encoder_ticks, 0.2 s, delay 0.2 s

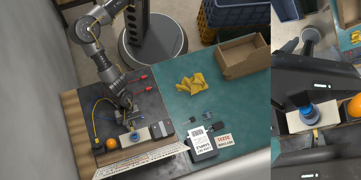R joints 72 119 -112 95 -25 -10 -62, 161 -825 59, 31 -41 -86, -79 -61 0, 14. L joints 151 -7 -118 104 -35 50 -149, 384 -45 371, 0 0 -100, 0 -100 0, 110. Torso joints 725. Base. Camera 309 -1034 1301, -15 30 -94, 94 34 -4
2872,3402,776,3131,1764,1937,1340,14,3769,1968,703,3232,1644,2617,354,110,725,0,0,2048

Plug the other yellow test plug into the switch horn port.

2872,3403,776,3133,1764,1936,1341,30,3769,1967,703,3232,1644,2617,354,110,725,0,0,2048
